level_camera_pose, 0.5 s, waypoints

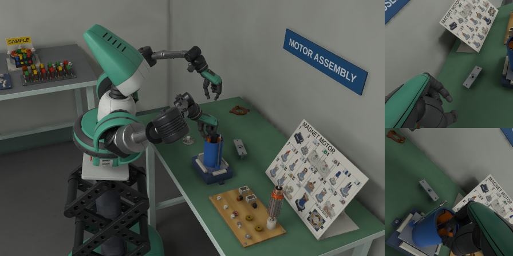R 99 972 1439, 7 99 -8, 92 -4 39, 0, tips 14 38 124, 17 56 125, 7 45 63, -10 43 56, -22 42 50. L 124 919 1698, 0 100 -1, -97 0 26, 8, tips 15 -31 124, 15 -63 126, 7 -44 74, -10 -40 66, -22 -39 59. Base. Camera 1161, 2 54 84, 100 -3 0
R525743610507599492592496539000t500500500i500500500m500500500r500500500l500500500 L531730675500600499403500526008t500500500i500500500m500500500r500500500l500500500 B500500500

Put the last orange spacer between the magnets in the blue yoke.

R525743610506599491597496524000t508520493i502482492r500499500 L531730675500600499403500526007i500501499l500500499
